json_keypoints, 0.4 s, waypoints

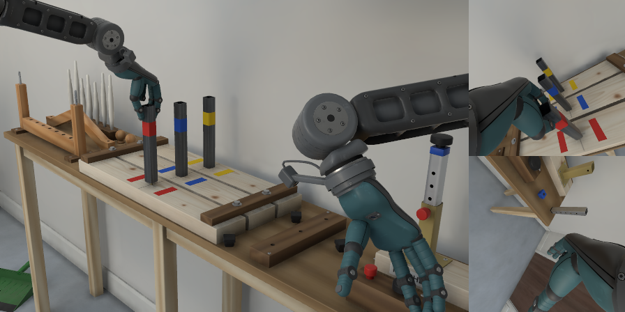R -236 -244 197, -77 -10 -64, 45 -79 -41, 96, tips 15 -12 123, 21 106 124, 4 106 125, -13 107 122. L 370 336 224, -1 0 -100, -93 36 1, 9, tips 16 -34 123, 24 -68 126, 5 -50 120, -10 -42 56. Base. Camera -816 -216 565, 91 25 -33, 27 -96 1
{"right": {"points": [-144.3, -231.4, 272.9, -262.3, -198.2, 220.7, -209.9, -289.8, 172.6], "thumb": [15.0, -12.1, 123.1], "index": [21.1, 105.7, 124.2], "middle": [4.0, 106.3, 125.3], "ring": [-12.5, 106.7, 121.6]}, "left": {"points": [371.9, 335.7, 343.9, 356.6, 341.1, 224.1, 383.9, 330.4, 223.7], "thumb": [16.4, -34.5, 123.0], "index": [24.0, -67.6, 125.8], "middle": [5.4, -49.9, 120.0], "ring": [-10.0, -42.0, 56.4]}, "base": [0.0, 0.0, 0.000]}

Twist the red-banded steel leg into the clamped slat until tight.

{"right": {"points": [-143.1, -232.9, 273.3, -261.1, -199.9, 220.9, -208.6, -291.5, 173.0], "thumb": [14.9, -12.0, 123.1], "index": [21.1, 105.6, 124.2]}, "left": {"points": [377.0, 332.0, 342.7, 369.2, 340.2, 222.9, 381.8, 324.6, 222.7], "thumb": [21.8, -76.3, 97.1], "index": [19.3, -34.2, 111.5], "middle": [5.5, -51.7, 121.9], "ring": [-10.0, -42.1, 56.2]}, "base": [-0.1, -0.1, 0.000]}
